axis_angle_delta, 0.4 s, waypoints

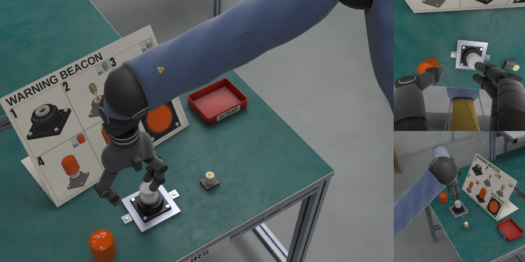R 712 83 127, 0 0 -100, -3 -100 0, 65, tips 0 -45 177, 15 43 178, -15 43 178. Camera 89 351 1080, 54 -38 -75, -58 -81 -1

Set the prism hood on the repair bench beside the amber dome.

position: 1.1 -3.9 -3.0; rotation: -0.95 0.31 -0.06 0.3; gripper: 6.6; thumb: 0.0 0.0 0.0; index: 0.0 0.1 0.0; middle: 0.0 0.1 0.0
